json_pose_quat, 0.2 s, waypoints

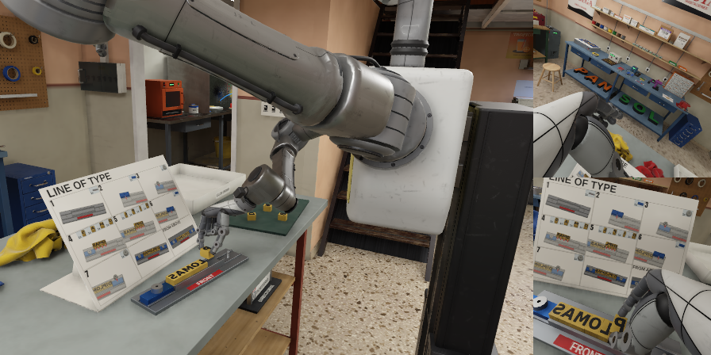R 494 -47 78, 12 39 -92, 96 -28 0, 14, tips 15 29 134, 16 70 135, 7 48 68, -11 47 60. L 583 101 587, 43 -70 -57, -80 -59 11, 104, tips 9 10 133, 25 -112 135, 6 -113 135, -11 -113 131. Base. Camera 59 791 542, 30 -91 -27, -94 -33 4
{"right": {"position": [0.494, -0.047, 0.078], "rotation": [0.122, -0.783, -0.587, -0.165], "gripper": 0.014, "thumb": [0.015, 0.029, 0.134], "index": [0.016, 0.070, 0.135], "middle": [0.007, 0.048, 0.068], "ring": [-0.011, 0.047, 0.060]}, "left": {"position": [0.583, 0.101, 0.587], "rotation": [0.253, 0.801, -0.377, 0.390], "gripper": 0.104, "thumb": [0.009, 0.010, 0.133], "index": [0.025, -0.112, 0.135], "middle": [0.006, -0.113, 0.135], "ring": [-0.011, -0.113, 0.131]}, "base": [0.000, 0.000, 0.000]}

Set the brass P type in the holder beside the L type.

{"right": {"position": [0.494, -0.048, 0.078], "gripper": 0.000, "thumb": [0.015, 0.044, 0.130], "index": [0.018, 0.055, 0.131], "ring": [-0.011, 0.046, 0.060]}, "left": {"position": [0.582, 0.101, 0.588]}}
